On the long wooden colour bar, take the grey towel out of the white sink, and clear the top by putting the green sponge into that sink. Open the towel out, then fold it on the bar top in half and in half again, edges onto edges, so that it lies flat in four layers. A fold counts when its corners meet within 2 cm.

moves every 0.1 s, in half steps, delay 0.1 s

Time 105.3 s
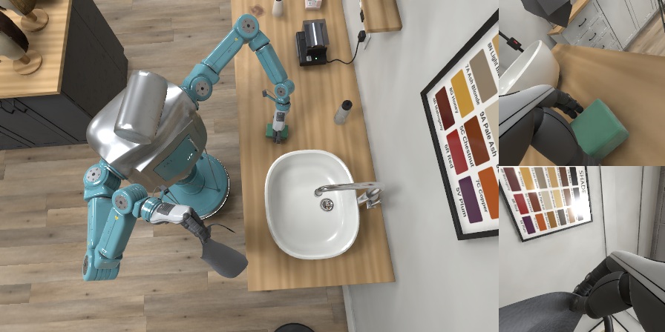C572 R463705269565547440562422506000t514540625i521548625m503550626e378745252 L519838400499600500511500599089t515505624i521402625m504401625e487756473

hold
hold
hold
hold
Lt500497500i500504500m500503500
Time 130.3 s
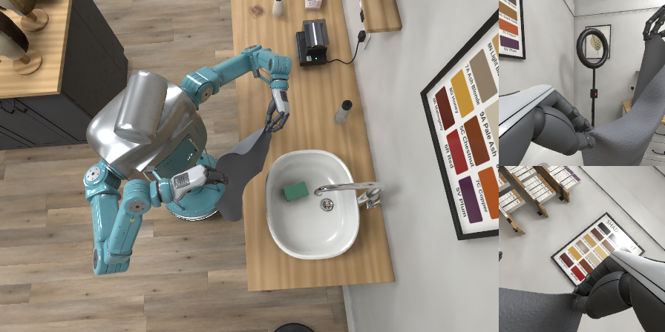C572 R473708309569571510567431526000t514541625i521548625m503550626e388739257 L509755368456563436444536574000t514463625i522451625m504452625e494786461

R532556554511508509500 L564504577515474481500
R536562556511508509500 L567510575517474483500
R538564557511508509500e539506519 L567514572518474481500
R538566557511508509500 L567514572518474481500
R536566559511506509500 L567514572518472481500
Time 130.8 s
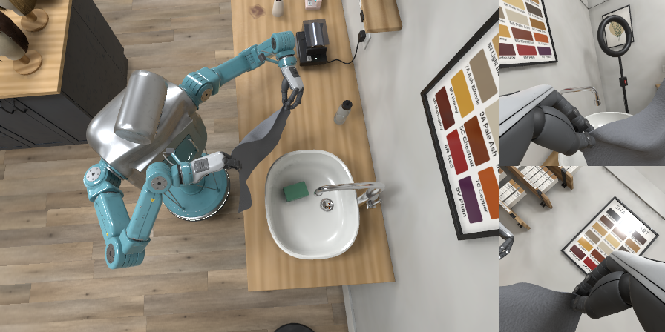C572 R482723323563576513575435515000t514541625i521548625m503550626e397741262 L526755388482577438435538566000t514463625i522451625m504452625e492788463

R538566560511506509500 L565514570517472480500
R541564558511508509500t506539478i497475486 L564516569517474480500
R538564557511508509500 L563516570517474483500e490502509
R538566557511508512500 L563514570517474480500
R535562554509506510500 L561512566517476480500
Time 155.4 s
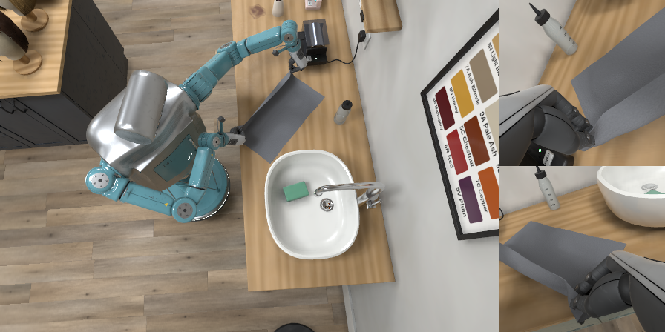C572 R475823396504563577583542462000t515543624i521550626m503550626e426793301 L539822470476596516417471548000t514462625i522450625m504452625e468798475

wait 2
R507508493503502500500 L510510494503502506500
R516516485503506500500 L521520484505506512500
R524522476503510500500 L530526473506508513500
R529524472501510501500 L534528469506508513500
R531522469497510500500 L537526467506506510500
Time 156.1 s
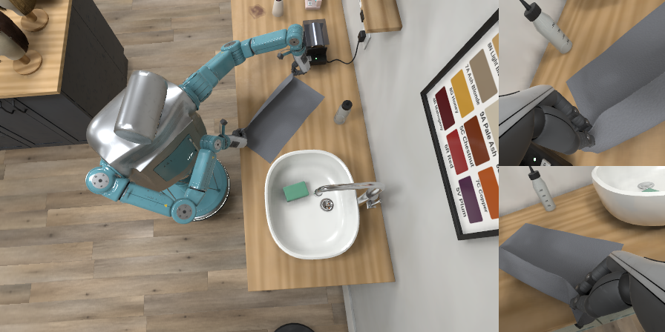C572 R479826393507562578581542459000t515543624i521550626m503550626e425795300 L542826467470593519421464550000t514462625i522450625m504452625e473794474

R536516468495510497500 L539522465505506506500
R539512465492510497500e496510501 L539518463503504503500m501514492
R542512463490510495500e496510504 L542514460501504501500
R542512463489508497500e500502503 L545512460501504501500
R542510463488508495500e504494502 L543512461501504501500
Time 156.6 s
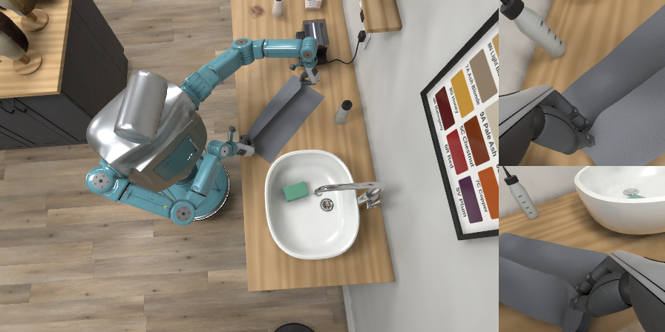C572 R489831385515566574578538450000t516543624i521550626m503549626e424797300 L553831458465590525426457552000t514462625i522450625m504452626e484787471

R537510467489510494500e504494502 L537514464500504500500
R533512471492510491500e500498500 L534514469500504500500
R528512475494510490500 L530514476
R524512476494512487500 L528514480499502499500
R523512477495512486500 L525516477499504499500
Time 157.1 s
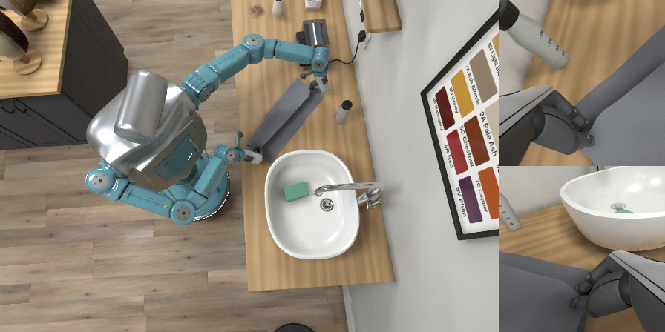C572 R499834376525571566576529441000t515542624i521550625m503549626e424796300 L563834449465590527428455554000t514462625i522450625m504452626e494776465

R524512479494510487500e491520505 L525514477
R522510480495510488500e490524509 L524512479500504497500
R518508484496508490500e490522509 L521510481
R509506489 L512506489
hold
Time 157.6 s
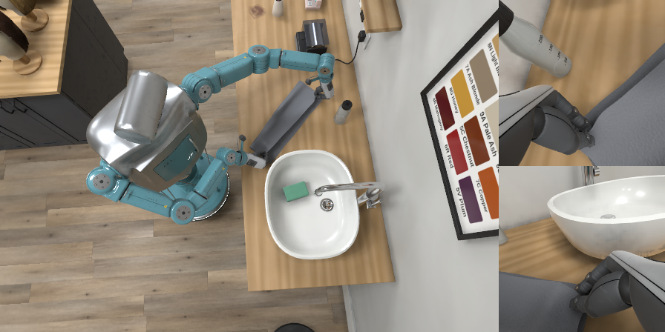C572 R504837371537570561573518434000t515542624i521550625m503549626e422801302 L569838444467590528429457556000t514462625i522450625m504452626e500783456

R500500500499502499500
L500500500
R500500500
hold
hold
hold
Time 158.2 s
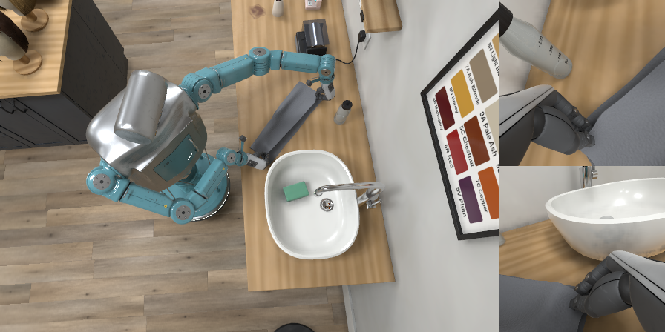C572 R505837369539570559572516433000t515542624i521550625m503549625e422801302 L570838443467590528429457556000t514462625i522450625m504452626e500783455

hold
R501500499497500494500
R501500499495500491500 L501500499
R502500496491500487500e493516504
R503500495487500482500e487526509 L503502497499500499500
R503502495486502481500
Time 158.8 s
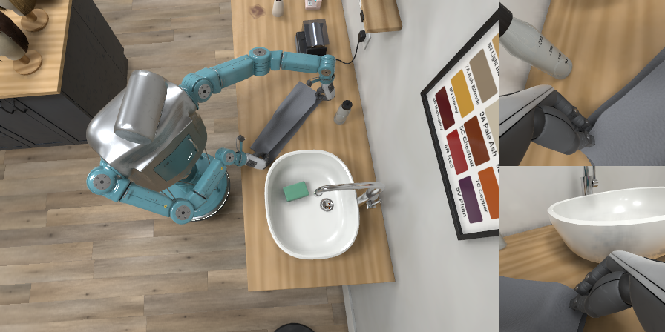C572 R506837369544570556573507433000t515542624i521550625m503549625e421803302 L570838442467590528429457556000t514462625i522450625m504452626e500783455

R502502496486502481500e487524509 L503500497497500500500
R503500497487500485500e487524509 L504502499497500500500
R503500497491500490500 L501502499499500499500
R501500499496500493500 L500500500
hold
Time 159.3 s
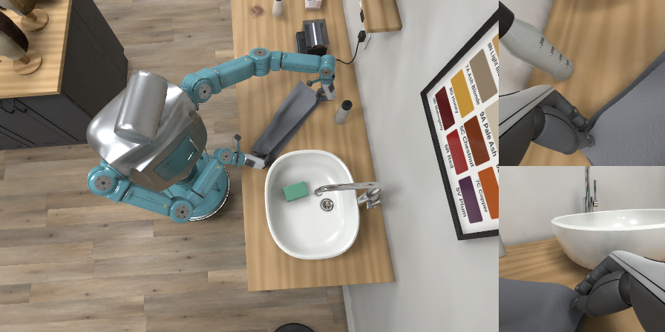C572 R507837368554569548573491432000t515542624i521550625m503548625e418809304 L570839442468591526429459557000t514462625i522450625m504452626e500784455

hold
hold
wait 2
R503504500505500506500t504534482i497477488m502490494 L499500501t506464481i496524487m501511493
R504506502509500510500t502515493i499492496m501501498 L497500503t503481491i498508495m500499497
Rt500493499i500510500m500513500 Lt501503499i499488501m500488499
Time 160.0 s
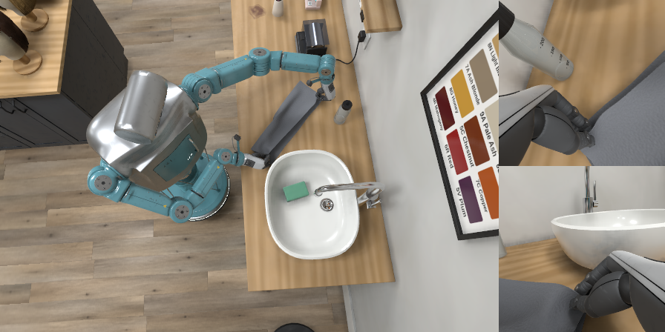C572 R507838368553569549573493432000t515542624i521550626m503548625e418809304 L570839442468591526429459557000t514462625i522450625m504452626e500783455

R500500500500500500500t499484500i500515500m501516500 Lt501512500i500483501m499484500
R499498499496500496500t499482500i500517499m502514499 Lt502515500i500484499m500484500
R499498499495500494500t499488501i500510500m502508500 L501500499t500511500i500491499m500491500
R497498500495500494500t500496500i500503499m501503500 L503500497t500504500i500498499m500497500
R497498500495500494500i500498500 L503500497499500499500
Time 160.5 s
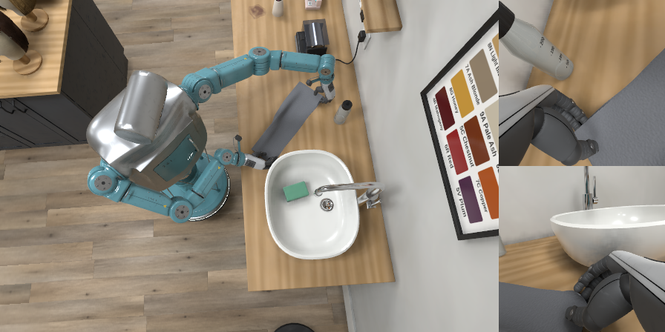C572 R507838368553569550573493432026t515526624i521568625m504567625e418809304 L570838442468591526429459557025t515473624i521433625m504433625e500783455

R493496495493498495500t500501500 L504498496496500496500t500499500m500501500
R489492491492498497500m500499500 L506492495492500491500t500499500
R484488485489498494500e487508485 L510486491488500487500
R477484480485496492500e478516482 L512482489486502481500
R469478480482492495500e482506471 L506474489484506479500
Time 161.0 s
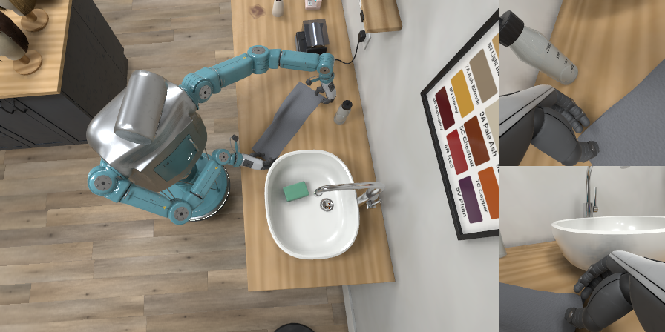C572 R505836366555570545573485434025t515526624i521567625m504567625e416810302 L572837440474594521426466559025t515473624i521433625m504433625e498783458

R461472481480488502500 L495466488483510481500
R458468486481482509500 L481458490485518486500
R455464492484480515500 L468452497489524491500
R451462493483478517500 L462450502489528491500
R449458491482478519500 L459448505489528491500
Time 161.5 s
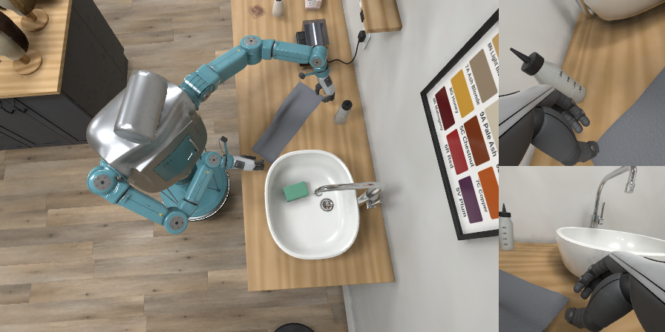C572 R495829361548579540582477447025t515526624i521566625m504567625e414807293 L570828438490599510431486571025t515473624i521433625m504433625e491780467

R450456489482476519500e512446462 L456448502491528492500
R453456486482476519500e512440462 L453452499493528495500
R454454482481476517500e513428464 L455458495495528497500
R454454479478476517500e512426465 L456464493496528498500
R456454478478476517500e506432471 L457468490499528499500
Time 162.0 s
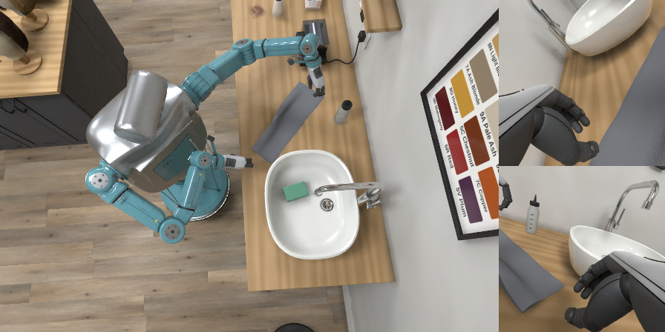C572 R480818357526591533594484470025t515526624i521566625m504567625e417792282 L558815438499600503451497587025t515473624i521433625m504433625e484787470

R457454476479478516500e501440475 L457470488497528500500
R459456478481478514500 L460470488497526500500
R463462479482480513500 L464474489497522500500
R473470484487484512500 L471480491499518499500
R479478489490488509500 L479486495500514500500
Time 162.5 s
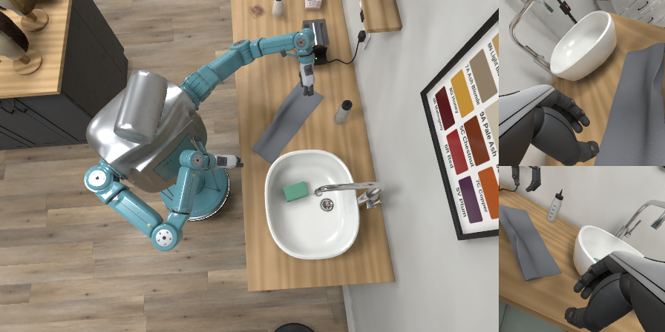C572 R468806351508598519599494492025t515526624i521566625m504567625e417776276 L548806435502600501473500596025t515473624i521433625m504433625e482789471

R488486492494494505500 L489492497499508501500
R495494497497498503500 L496496498
R500500500
hold
hold
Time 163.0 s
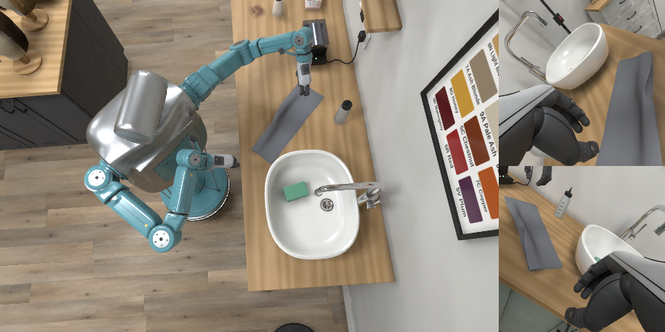C572 R465803349502599514600498498025t515526624i521566625m504567625e417772275 L545804434502600500480500598025t515473624i521433625m504433625e482789471

hold
L502516509500504500500t500497500i500502500m500503500
L506532519501508501500t500496500i500503500m500504500
L508550530501512501500m500504500
L512562538501516501500t500497500i500503500m500505500
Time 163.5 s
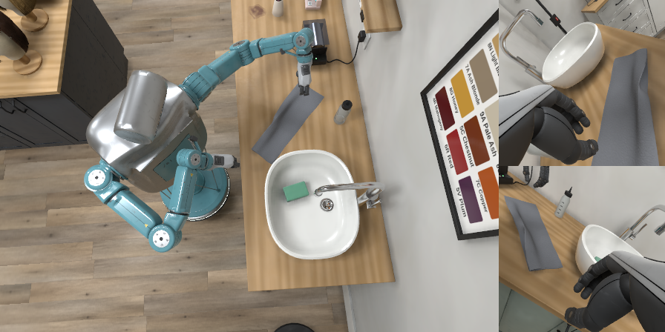C572 R465803349502599514600498498025t515526624i521566625m504567625e417773275 L545809437501600500484500599020t515470624i521435625m504436625e482790471

L513570542501518501500t500497500i500503500m500505500
L513570542501518501500t500497500i500503500m500505500
L509568537501516501500t500497500i500503500m500505500e510490499
L505562530503514500500t500497500i500503500m500505500
L502554517503512500500t500497500i500504500m500505500
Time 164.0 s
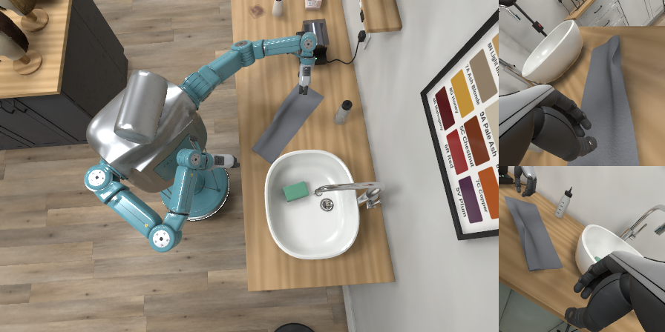C572 R465803349502599514600498498025t515526624i521566625m504567625e417773275 L548825446499600500498500600010t516467624i521439625m504443625e483790470

L498548507500508500500t499497500m500505500
L497544503500506500500t499496500i500504500
L496538498500504500500t500496500i500504500
L497522497t500496500i500504500
L499508499t500496500i500504500
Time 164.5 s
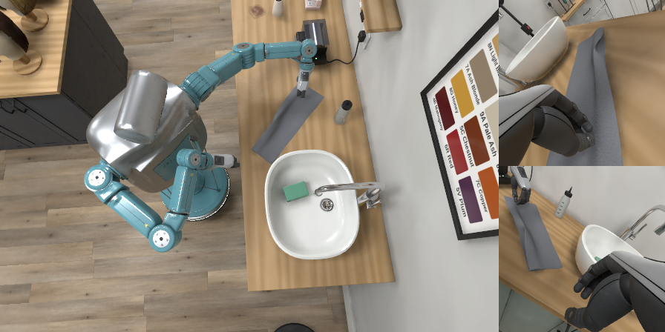C572 R465803349502599514600498498025t515526624i521566625m504567625e417773275 L548838448499600501506499600000t515462624i521445625m504449625e484791469

Lt500499500i500502500
Lt501491497i500506498m500504499
L499500499500502500500t503478490i499514493m501508496
L488500487t503475488i498516492m501509495
L478500472t502484493i498510495m500505497
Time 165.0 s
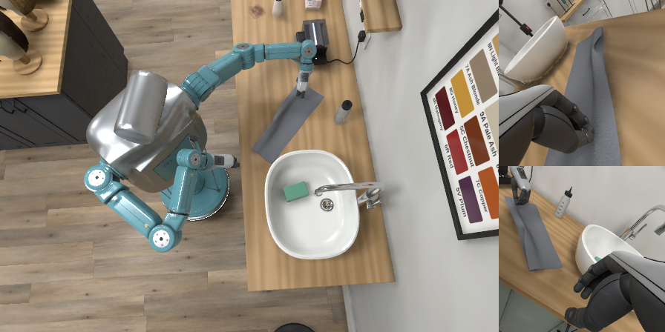C572 R465803349502599514600498498025t515526624i521566625m504567625e417773275 L547839448499600501507499600000t515456623i522449624m505452624e483792469

L467500460499502499500t501494497i497503498m499501499
L460498452t501494498i496503499m500503499
L458498449499502501500t504480490i497515493m501508496
L456500448499504501500t506469482i497523488m501512493
L458500447i496521488
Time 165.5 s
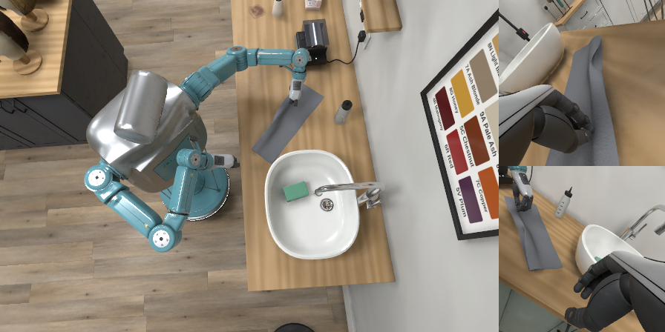C572 R465803349502599514600498498025t515526624i521566625m504567625e417773275 L537839436500600501508499600000t515453622i524450624m504452624e476798470

L458500447500504500500i495519489e477514504
L459500448
L459502448499504501500
L461500447
L459500445500504500500
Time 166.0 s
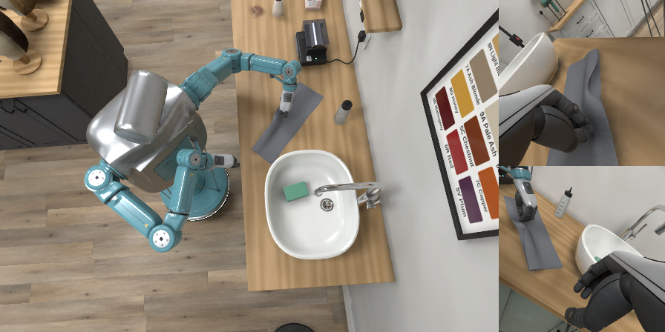C572 R465803349502599514600498498025t515526624i521566625m504567625e417773275 L526839422500600501512499599000t515452621i522451624m506452624e469803471

L459500445500504500500
L462500451
L476502470499502501500
L492500488
hold
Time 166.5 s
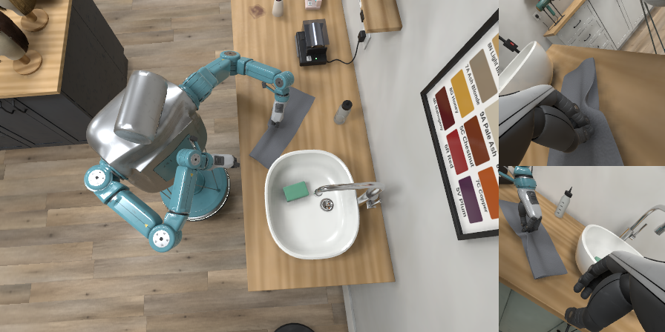C572 R465803349502599514600498498025t515526624i521566625m504567625e417773275 L518839411500600501514499599000t515452621i522451624m506452624e467806470

hold
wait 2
L501500501497504500500t505473484
L503500503496510501500t504482490i497513493m499506496
L504500504493516504500t502501499i499499499m499494500
L507500505488522505500t501516503i498488501m499485502
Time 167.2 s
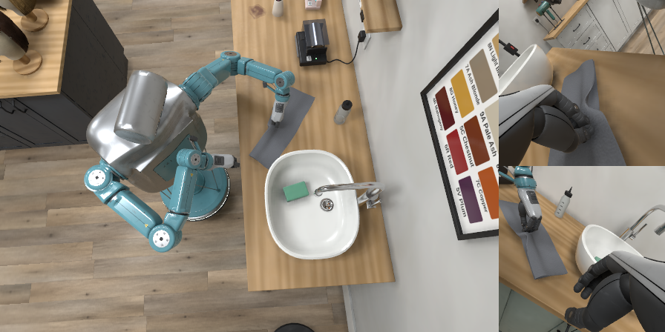C572 R465803349502599514600498498025t515526624i521566625m504567625e417773275 L518839411499600499517501598000t515452621i523451624m505452624e467806470

L508500506487526506500t500518503i498487501m500487501
L508500506487530506500i499491501
L509502508486530505500i499496501
L511504506484530506500
L511506506487528506500
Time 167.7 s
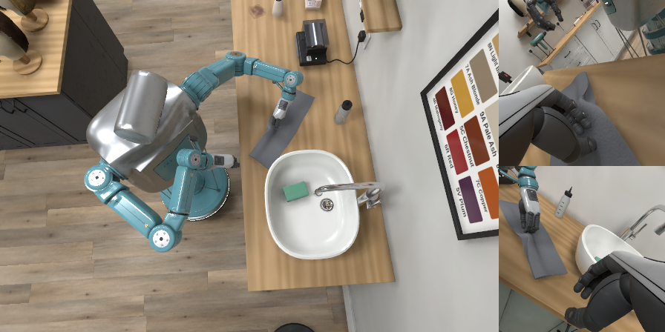C572 R465803349502599514600498498025t515526624i521566625m504567625e417773275 L520839412493599488540514590016t515469624i522438625m504438625e474804468

L511508506488526505500e533478492
L508506506493520504500e528472499
L505504506494514503500t500500501e520480498
Le510490499
Lt500503501
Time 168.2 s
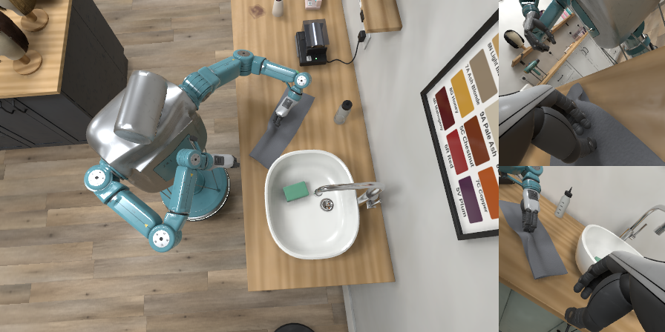C572 R465803349502599514600498498025t515526624i521566625m504567625e417773275 L522840413485597480557525578014t515467623i521438625m504438625e482799466

Lt499504501
hold
Lt499507501i500497500m500497500
L497506497504500499500t499514501i500492500m500491500
L493506493507500496500t499523500i500487500m500487500
L493508493509500495500t499531499i500483500m500484500
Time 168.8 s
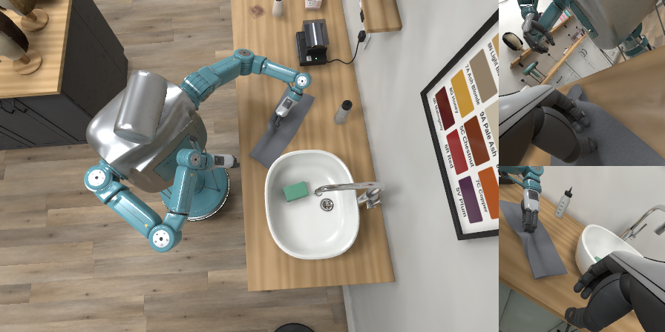C572 R465803349502599514600498498025t515526624i521566625m504567625e417773275 L522840413485597481558524578019t516468624i521435625m504434625e482798466

L495508494507498493500t499536498i500482500m500483500
L496510496506498495500t499540496i500482500m500482500
L496510496506500497500t500541493i500481499m500482500
L497514497504500499500t501538488i500485499m500483500
L496512496503500500500t502526488i500490499m500487500
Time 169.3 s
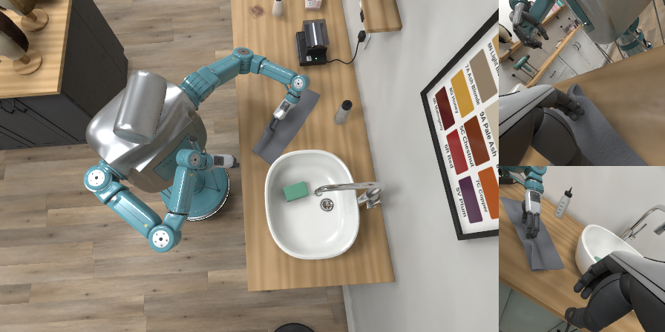C572 R465803349502599514600498498025t515526624i521566625m504567625e417773275 L520840411491599488560515579096t514517621i521404625m504404625e481798467

L493506495503498500500t502513492i500493499m500492500
L495502494501498499500t501503498
L496500493501500499500t499487508
L496500493503500497500t499481510
L496498496t499482508
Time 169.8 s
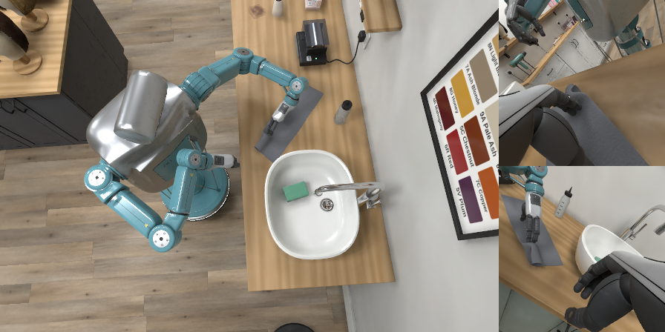C572 R465803349502599514600498498025t515526624i521566625m504567625e417773275 L519841410492599491560512579096t516526617i521394624m504394625e481798467

L493502495t499486506
L495504494500500500500t500488504
L495504494t500489504
L495504494501500501500t500489504
L495506494501500501500
